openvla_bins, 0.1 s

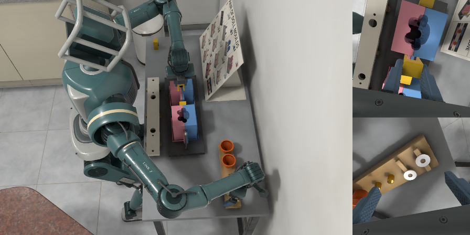R 209 280 1377, -24 44 86, -31 81 -50, 110. L 18 -145 1501, 3 35 93, 99 -11 1, 28. Base. Camera 1378, -5 -55 -84

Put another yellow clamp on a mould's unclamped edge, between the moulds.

128 128 128 128 128 128 255 129 131 130 128 129 129 3 128 128 128
